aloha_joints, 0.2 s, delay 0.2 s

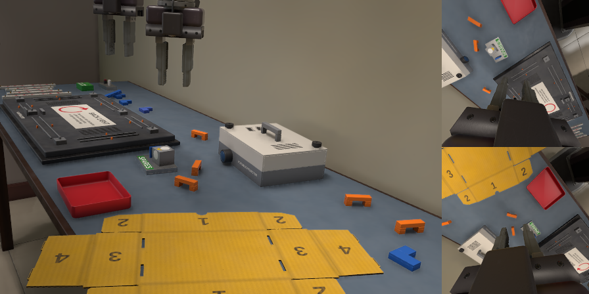R joints -11 28 19 100 0 34 124, 447 -112 228, 0 0 -100, -92 39 0, 33. L joints -13 14 22 113 0 30 -107, 380 113 252, 0 0 -100, -86 51 0, 33. Torso joints 702. Base. Camera 255 -874 360, 34 89 -31, 94 -34 6
[-0.235, 0.252, 0.391, 1.977, -0.003, 0.523, -1.873, 0.35, -0.197, 0.488, 0.323, 1.738, -0.001, 0.591, 2.168, 0.35, 0.702, 0.000, 0.000, 0.000]

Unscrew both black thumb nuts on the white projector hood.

[-0.290, 0.270, 0.396, 1.952, 0.006, 0.521, -2.539, 0.35, -0.188, 0.588, 0.262, 1.579, 0.005, 0.716, 2.781, 0.35, 0.702, 0.000, 0.000, 0.000]
